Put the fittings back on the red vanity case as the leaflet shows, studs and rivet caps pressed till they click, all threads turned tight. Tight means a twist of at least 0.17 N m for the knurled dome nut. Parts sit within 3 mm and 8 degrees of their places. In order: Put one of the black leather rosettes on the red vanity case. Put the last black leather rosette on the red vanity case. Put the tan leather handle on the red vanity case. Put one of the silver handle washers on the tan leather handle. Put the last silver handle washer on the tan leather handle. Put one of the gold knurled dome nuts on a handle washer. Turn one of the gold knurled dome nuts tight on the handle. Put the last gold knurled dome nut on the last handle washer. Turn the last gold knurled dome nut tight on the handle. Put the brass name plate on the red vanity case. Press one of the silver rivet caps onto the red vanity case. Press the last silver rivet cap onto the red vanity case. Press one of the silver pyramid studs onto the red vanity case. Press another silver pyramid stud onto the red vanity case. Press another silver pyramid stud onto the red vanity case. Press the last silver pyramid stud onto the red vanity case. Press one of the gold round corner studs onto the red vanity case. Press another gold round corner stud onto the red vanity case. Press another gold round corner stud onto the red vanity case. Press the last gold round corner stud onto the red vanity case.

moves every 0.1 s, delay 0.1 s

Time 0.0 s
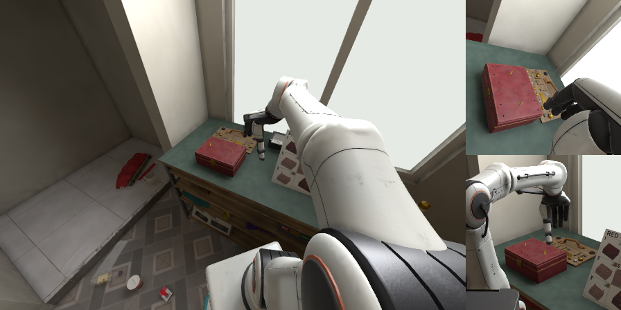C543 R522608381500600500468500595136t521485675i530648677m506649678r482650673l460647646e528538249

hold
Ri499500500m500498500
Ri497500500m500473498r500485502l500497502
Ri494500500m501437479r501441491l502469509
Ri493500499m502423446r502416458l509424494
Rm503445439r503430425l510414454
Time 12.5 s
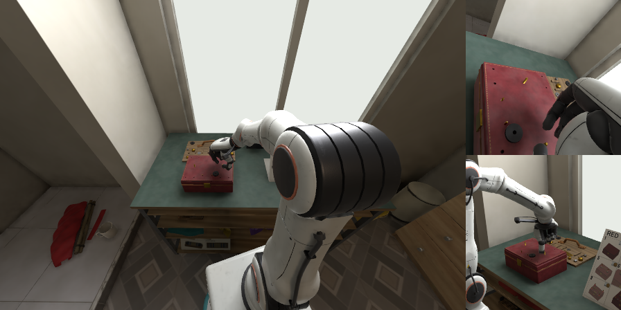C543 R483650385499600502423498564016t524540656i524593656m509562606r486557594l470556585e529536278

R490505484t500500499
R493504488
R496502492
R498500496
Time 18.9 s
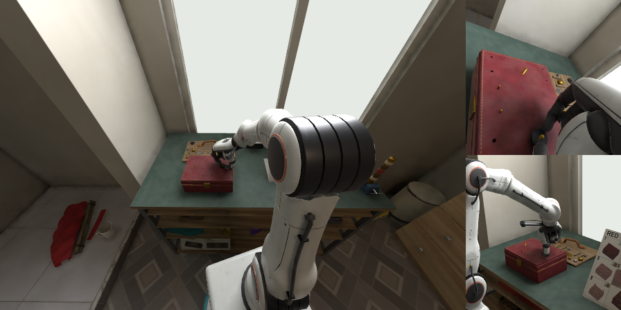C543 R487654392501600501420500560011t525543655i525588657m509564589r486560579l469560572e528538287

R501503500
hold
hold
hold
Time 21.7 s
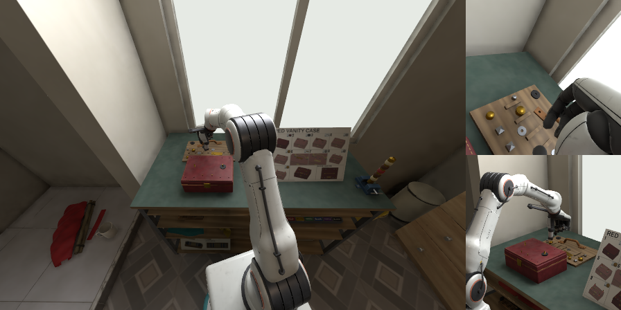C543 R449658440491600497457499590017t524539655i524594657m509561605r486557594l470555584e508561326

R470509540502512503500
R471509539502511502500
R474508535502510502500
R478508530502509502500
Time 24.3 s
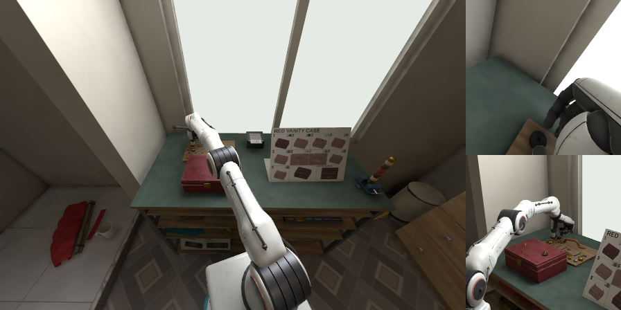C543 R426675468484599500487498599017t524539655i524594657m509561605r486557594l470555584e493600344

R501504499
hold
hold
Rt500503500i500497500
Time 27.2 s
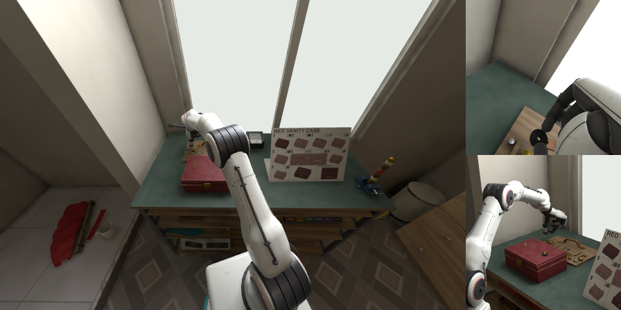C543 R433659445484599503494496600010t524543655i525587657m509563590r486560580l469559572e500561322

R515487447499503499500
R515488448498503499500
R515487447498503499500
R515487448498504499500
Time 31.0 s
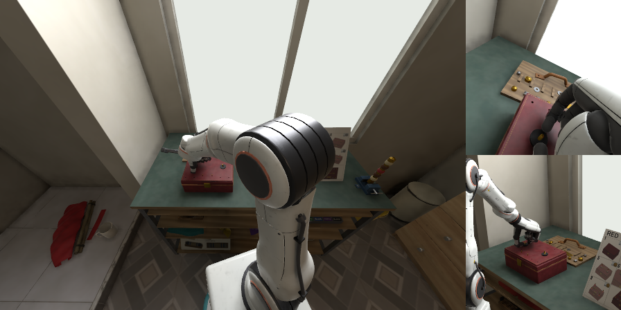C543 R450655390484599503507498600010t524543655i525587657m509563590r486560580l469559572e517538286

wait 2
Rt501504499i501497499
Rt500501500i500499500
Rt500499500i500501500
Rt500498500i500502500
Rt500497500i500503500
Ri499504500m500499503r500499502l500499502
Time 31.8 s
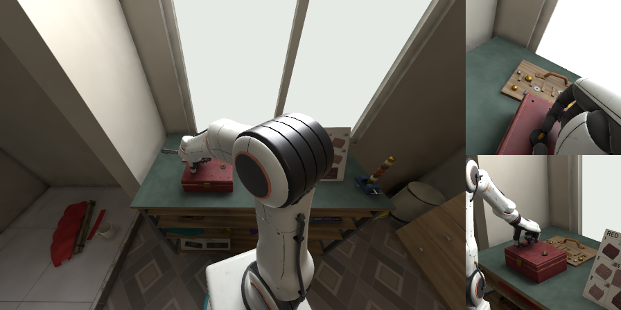C543 R451655390484599503507498600013t524541655i525589657m509563590r486560580l469559572e517538286

Rt500500499m500499508r500499505l501498505
Rt500501500m500499508r500499505l501496506
R501496500t500501500m500500509r500498509l501498507
R501487500m499500508
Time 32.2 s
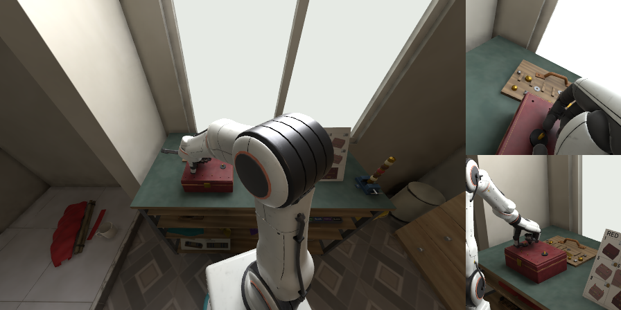C543 R451655390484599503507498600014t524541655i524591657m509562599r486558586l469556579e518538286

R502481505500499500500t500504500i501496500m499500507r500499507l501500506
R504483521500497498500t500503499i501497499m500500502r500500503l501500503
R505491537500495497500t500500499i500499500m500500501r500500502l501500502
R505501548500494497500t500499500i500499500r500500501l500500501
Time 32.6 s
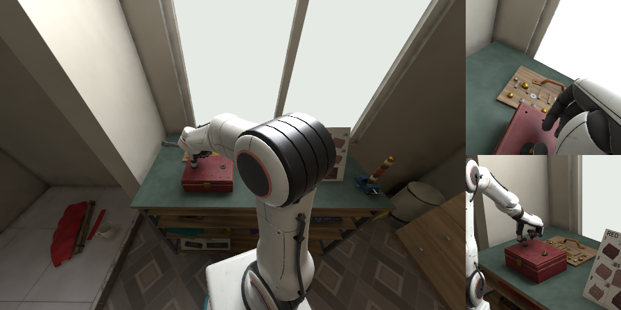C543 R451649399486599502503498600010t525544654i525589657m509562604r486557593l470556584e517539289

R507508553501494497500t500501500i500497499m500500499r500500499l500500499
R507511552502494497500i500498500m500500501r500500501l500500501
R507511552502494497500i500498499m500501500r500501500l501500500
R507510553502495497500t500500501i499500500m500501501r500500501l501500501
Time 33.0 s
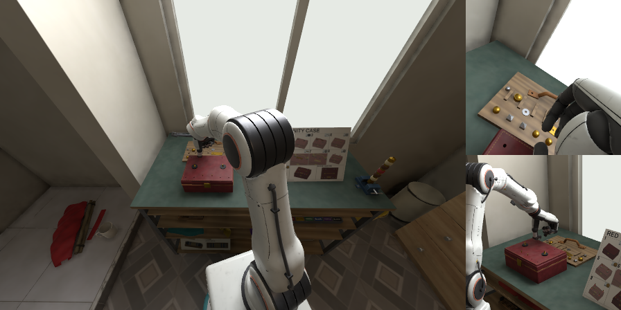C543 R453653422491600500493499600008t525545654i525588657m509561605r486557594l470556584e511547306

R508510553502495498500t500501500i500499499
R508510553503494498500t500501500i500501500m500500501
R508511553503494497500i500500501
R507511551503495497500i500500501
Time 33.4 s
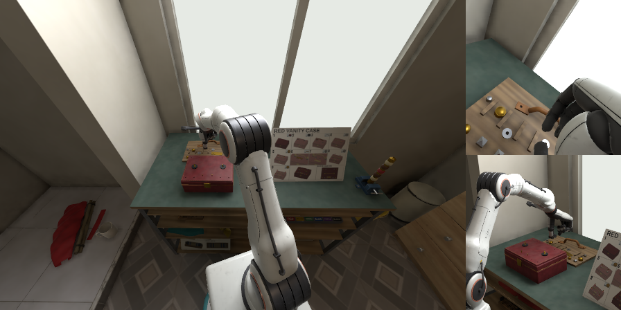C543 R456658445496600500484499599008t525545654i525588657m509562605r486557594l470556585e507559324

R506510547503495498500i500499500
R505508540503496498500
R504508531502497499500
R502510517
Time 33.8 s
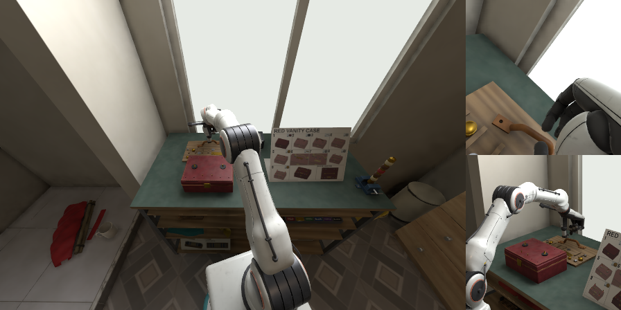C543 R458663463500600501477499597008t525545654i525588657m509562605r486557594l470556585e506574337

R501510506
hold
R501500499502500500500
hold
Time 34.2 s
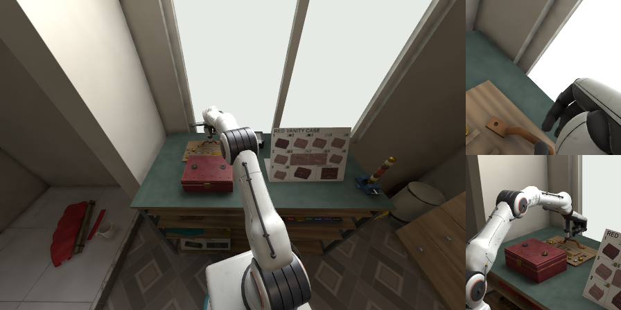C543 R458666465499600502477497597008t525545654i525588657m509562605r486557594l470556585e506576338

hold
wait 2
R500498499
hold
hold
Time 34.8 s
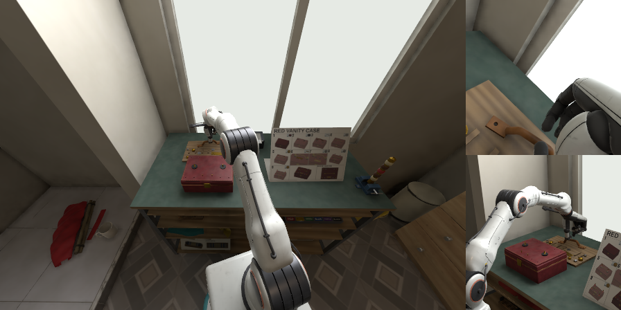C543 R458666465499600503477497597008t525545654i525588657m509562605r486557594l470556585e506576338

hold
R501501499
R501502500
R501505500499500500500
R501507500
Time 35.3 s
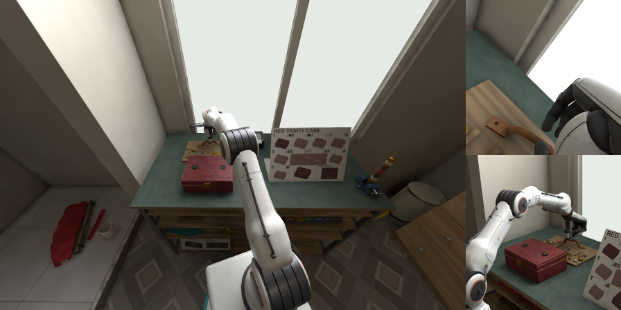C543 R458667465499600502477497597008t525545654i525588657m509562605r486557594l470556585e506576339

R501509499
R501508499
R500507499
R500506499
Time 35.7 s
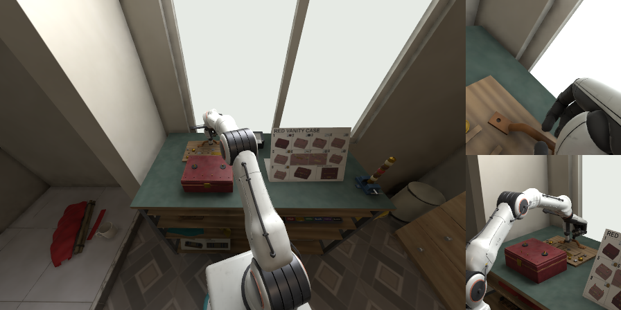C543 R458671465500600502477498597008t525545654i525588657m509562605r486557594l470556585e505578339

hold
R501500499
hold
hold
Rt500502500i500497500
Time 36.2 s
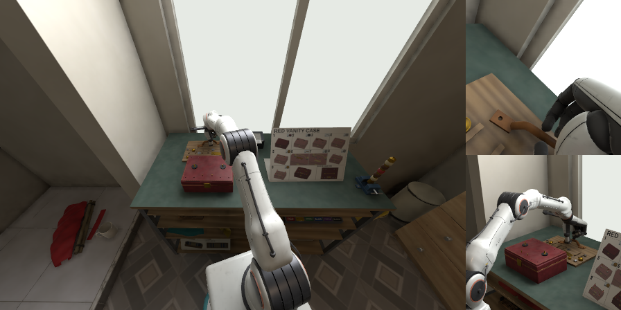C543 R458672465500600502476498597008t525545654i525588657m509562605r486557594l470556585e505578340

Rt500505500i501495500
Ri501495500
Rt500504500i501494500
Rt500503500i500495500
Rt500499500i500499499
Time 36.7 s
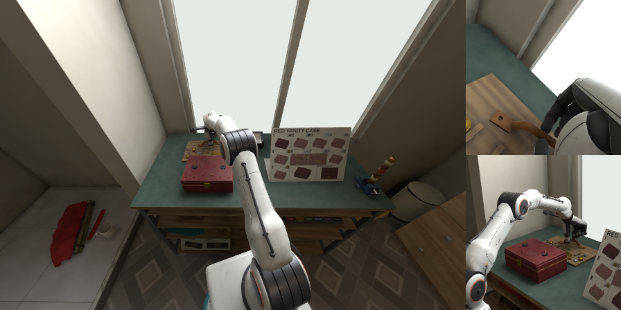C543 R458672465499600502477498597001t525550655i526582657m509562605r486557594l470556585e505578340

Rt500500499i500499498m500500497r500500497l500500498
Rm500500496r500500496l500500496
Rt500503499i500497499m500500495r500500496
Rm500500496r500501496l500501497
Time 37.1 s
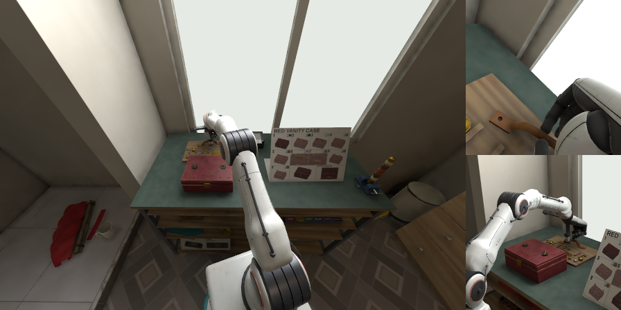C543 R458672465500600502477498597001t525549654i526581656m509562602r486557591l470556582e505578340

Rm500500496r500501497l500501497
Rr500501497
hold
R501497499
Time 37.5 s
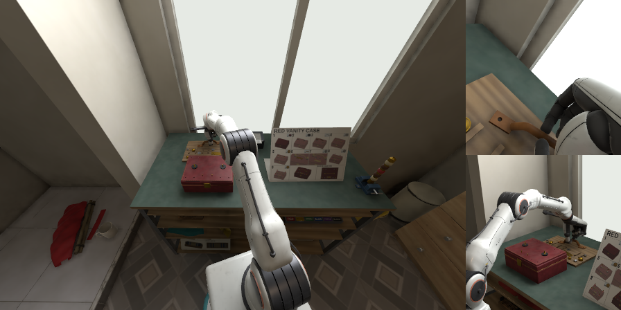C543 R458672465500600502477498597000t524550655i526581657m509562598r486558587l469557578e505578340

R501490498
R501482495
R502477483500502500500
R504477468500504500500
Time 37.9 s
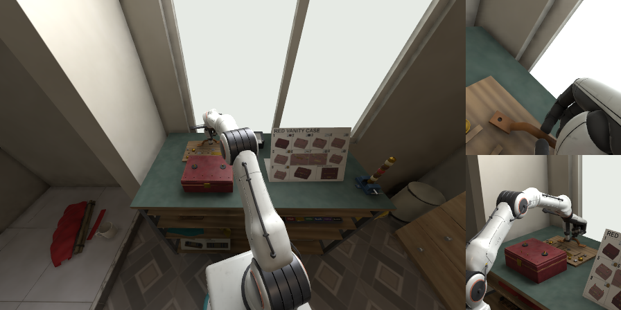C543 R458667463499600502477498597000t524550655i526581657m509562597r486558586l469557578e506573336

R506478457500504500500
R506481453499504500500
R507482452499504499500
R507482451498504499500
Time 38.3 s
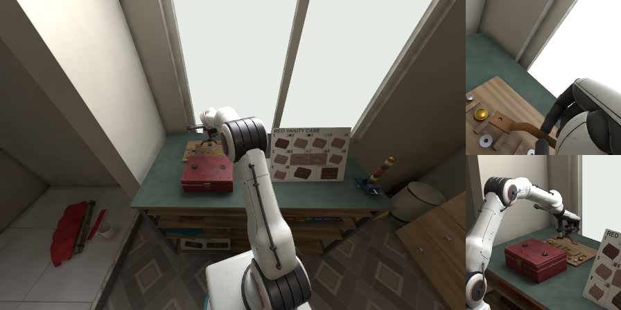C543 R461658445499600504483496599000t524550655i526581657m509562597r486558586l469557578e509556320

R506481450498504499500
R507481451498504499500
R506482451498504499500
R507482452498505499500
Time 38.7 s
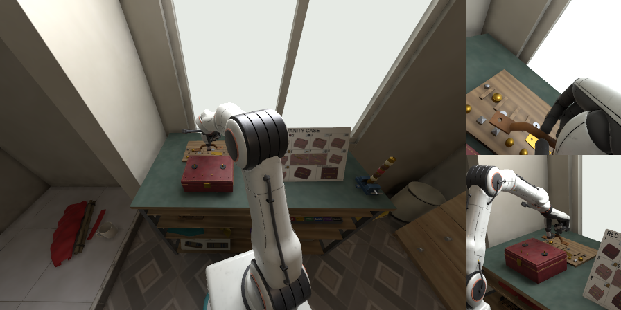C543 R464650425499600504490496599000t524550655i526581657m509562597r486558586l469557578e514544302

R507482450498505500500
R507482451498504500500
R506483454497504499500
R505485458497504499500
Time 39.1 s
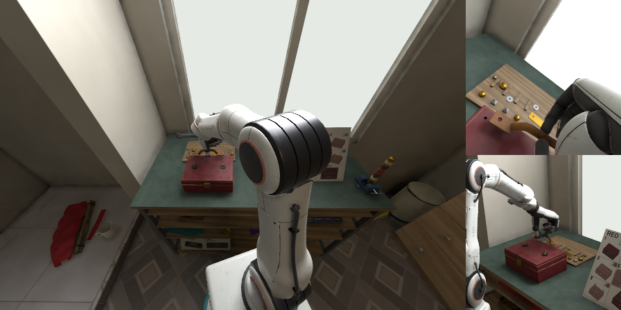C543 R467642404499600504497496600000t524550655i526581657m509562597r486558586l469557578e522538284

R505493466498503499500
R504502474498502499500
R502509487
R500511496
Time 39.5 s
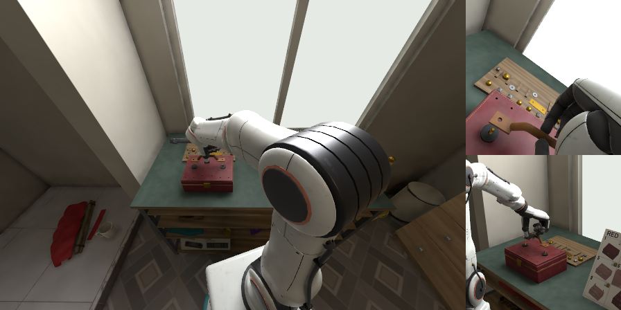C543 R469641391500600503501497600000t524550655i526581657m509562597r486558586l469557578e525536277

R501508499
hold
hold
hold
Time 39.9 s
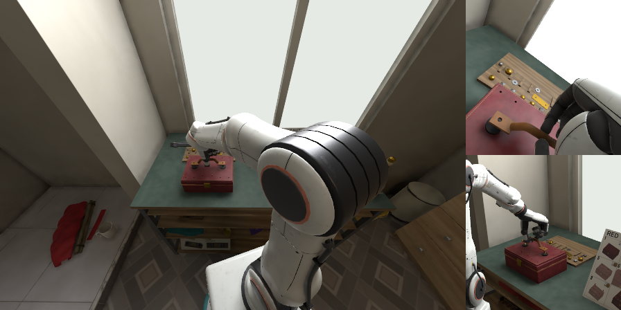C543 R469643390500600502501498600000t524550655i526581657m509562597r486558586l469557578e525536278

hold
R501500500500501500500
R501501500
R501503500
R501504500
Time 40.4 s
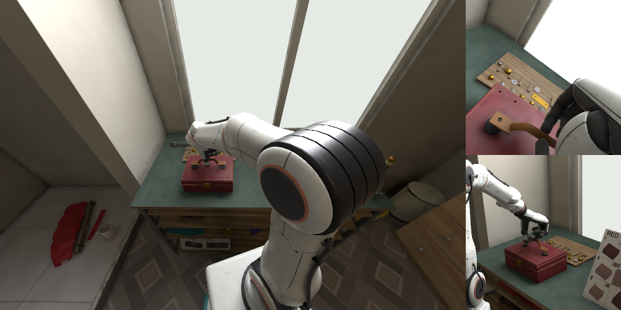C543 R469644390500600501502499600000t524550655i526581657m509562597r486558586l469557578e524536278

R501504499
R501504499
R501504499
R501504500
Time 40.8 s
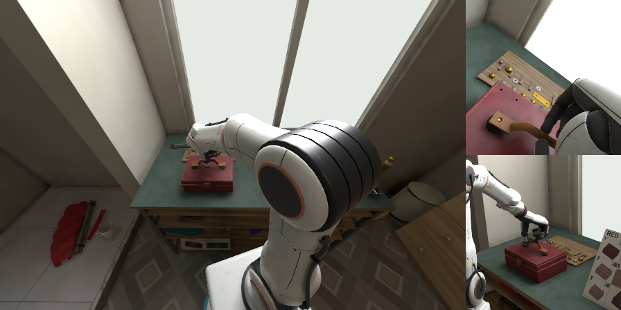C543 R469646390500600501502499600000t524550655i526581657m509562597r486558586l469557578e524537279

R500504500
R500504500
R501503499
R501502499
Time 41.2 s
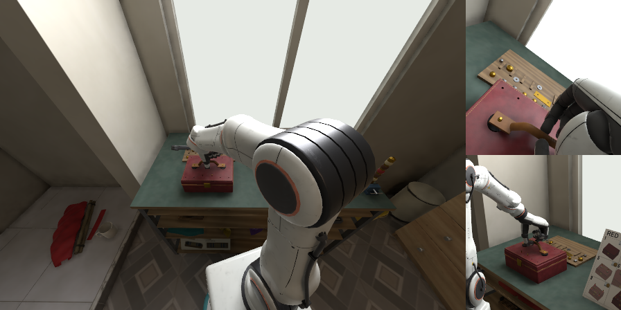C543 R469648391500600501502499600000t524550655i526581657m509562597r486558586l469557578e523537280

R501501499
hold
hold
Ri500499500
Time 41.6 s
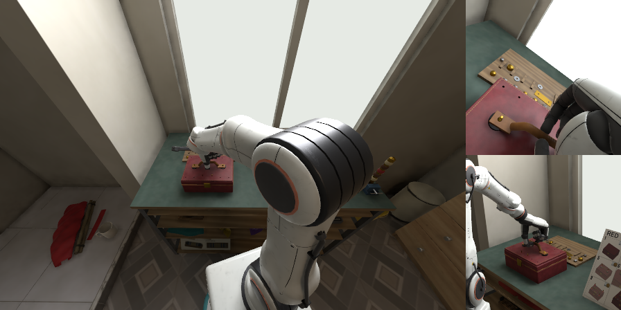C543 R469649390500600501502499600000t524550655i526581657m509562597r486558586l469557578e523537280

Rt500501500
Rt500499500i500501500
Rt500498500
Rt500498500i500502500
Rt500497500i499503500
Rt500498500
Rt500499500i499503500m500500503r500500503l500500502
R501498500
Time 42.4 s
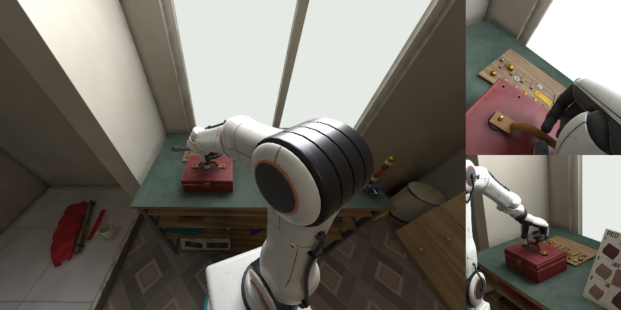C543 R469649390500600501502499600005t524546655i525585657m509562597r486558586l469557578e523537280

R501490500t500497500i499504499m500500503l500500502
R500483502i500503499m500500503r500500503l500500502
R494483514500502500500t500498500m500500503l500500502
R487489528499504499500i500501500m500500503r500500503l501500502
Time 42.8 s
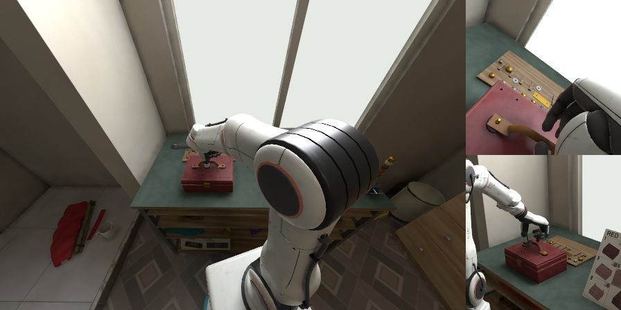C543 R468644392500600502502498600010t524544655i525589656m509562602r486558591l469557581e523537280

R481501540499505498500m500500503r500500503l501500502
R479510544500505497500r500499502
R478514546501505497500l500499501
R479514546501505498500l500499501
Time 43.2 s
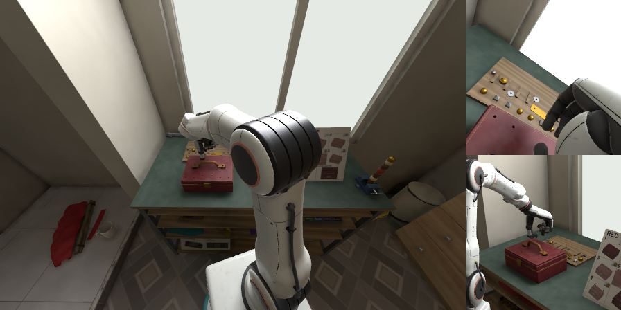C543 R460646409504600499510500600010t524544655i525590656m509561605r486557594l470557583e511543298

R479514545502504499500
R479514546502505499500
R480515545502505498500
R481518543502505498500
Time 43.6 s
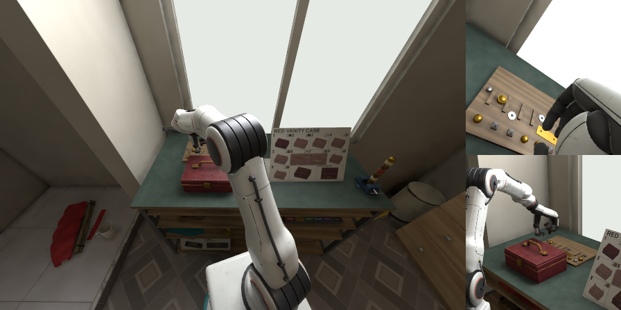C543 R450652428507600499517500599010t524544655i525590656m509561605r486557594l469556584e498557317

R485526533502504498500
R490534522502504498500
R495536512502503499500
R498530504502502500500
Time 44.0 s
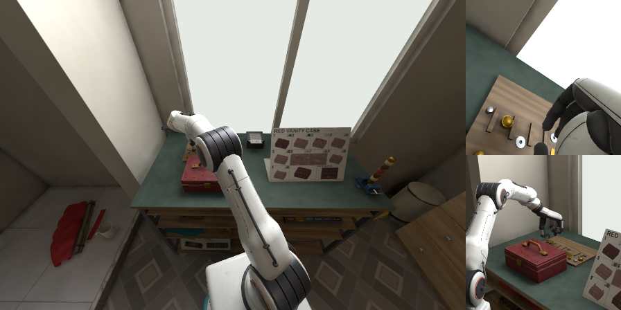C543 R444665441511599498523499597010t524544655i525590656m509561605r486557594l469556584e490572328

R501521500502501500500
R501515499
R501507499
hold
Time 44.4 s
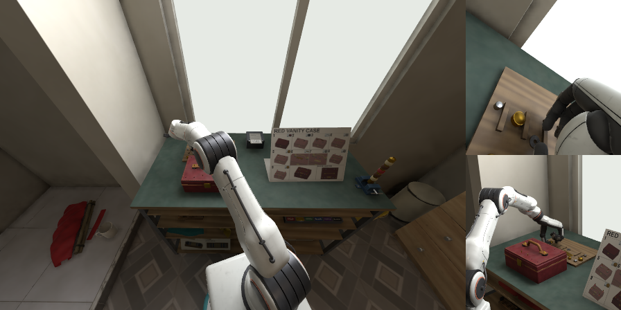C543 R443674442511599499525498597010t524544655i525590656m509561605r486557594l469556584e489575329

hold
hold
R502501499500501500500
R502502498
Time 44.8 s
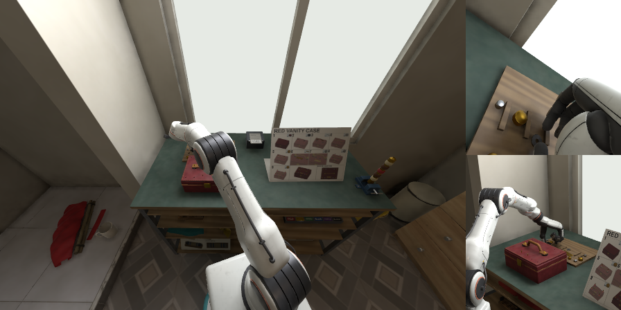C543 R443674442511599500525498597010t524544655i525590656m509561605r486557594l469556584e489575329

R501505499
R501505499
R501504499
hold
